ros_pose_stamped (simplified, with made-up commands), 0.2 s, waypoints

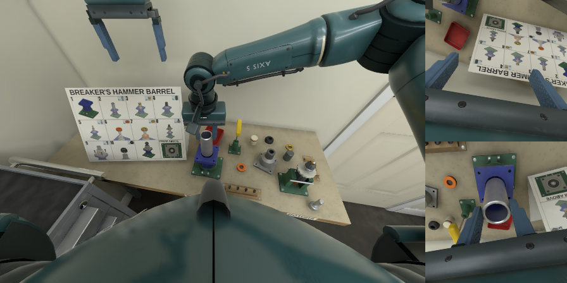R 422 23 199, 10 -1 -100, 0 100 -1, 41. L 499 185 407, 0 0 -100, 0 100 0, 110. Base. Head 0 50. Camera 107 0 543, 64 0 -77, 0 -100 0
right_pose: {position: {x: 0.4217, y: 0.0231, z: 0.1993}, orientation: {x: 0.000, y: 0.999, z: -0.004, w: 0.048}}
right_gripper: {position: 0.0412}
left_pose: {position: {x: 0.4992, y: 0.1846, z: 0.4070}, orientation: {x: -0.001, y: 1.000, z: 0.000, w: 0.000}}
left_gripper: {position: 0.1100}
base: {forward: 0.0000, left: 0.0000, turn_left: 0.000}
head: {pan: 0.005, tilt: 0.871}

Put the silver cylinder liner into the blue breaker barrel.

right_pose: {position: {x: 0.4210, y: 0.0226, z: 0.1899}, orientation: {x: 0.000, y: 0.999, z: -0.004, w: 0.048}}
right_gripper: {position: 0.0314}
left_pose: {position: {x: 0.4989, y: 0.1845, z: 0.4072}, orientation: {x: -0.001, y: 1.000, z: 0.000, w: 0.000}}
head: {pan: 0.004, tilt: 0.869}
